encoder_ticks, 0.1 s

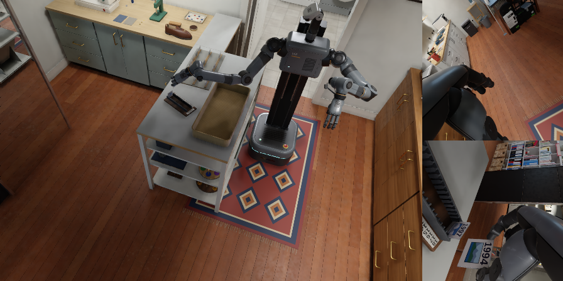R joints 38 26 66 68 -32 -53 -50, 411 -827 140, -33 -63 -70, 89 -46 0, 30, tips 17 13 124, 26 76 125, 6 44 71, -13 41 62. L joints 45 60 -23 124 54 -96 52, 571 207 300, 0 0 -100, -100 0 0, 96, tips 17 13 122, 29 -106 123, 6 -107 125, -18 -107 121. Torso joints 654. Base. Camera 1910 -187 1583, -59 -13 -79, -29 96 6
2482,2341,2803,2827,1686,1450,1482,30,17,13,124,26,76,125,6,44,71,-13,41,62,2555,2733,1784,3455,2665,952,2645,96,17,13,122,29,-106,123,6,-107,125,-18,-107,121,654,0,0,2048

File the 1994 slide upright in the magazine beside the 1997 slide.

2516,2400,2771,2666,1608,1506,1602,15,17,17,124,26,72,125,6,44,71,-13,41,63,2556,2733,1784,3456,2666,951,2645,96,17,13,122,29,-106,123,6,-107,125,-18,-107,121,654,0,0,2048
